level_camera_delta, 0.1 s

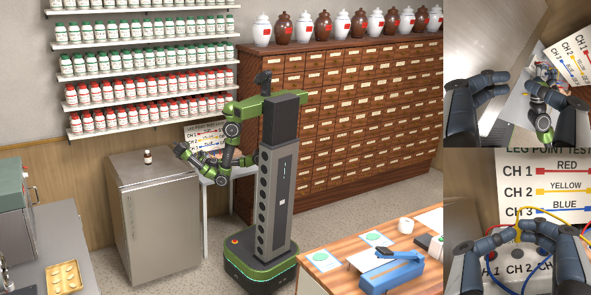R -198 1288 2730, -36 -4 93, 93 -8 36, 2, tips 0 -9 127, 12 10 130, -12 11 131. L -284 1171 2472, -19 73 66, 51 -50 70, 21, tips 0 20 130, 12 -18 130, -12 -18 131. Base. Camera 1385, 0 41 91, 100 0 0

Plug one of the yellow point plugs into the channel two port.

R499501502500500500498t500512492i500489493m500487492 L500500500500500500499t500500500i500499500m500500500 B500500500
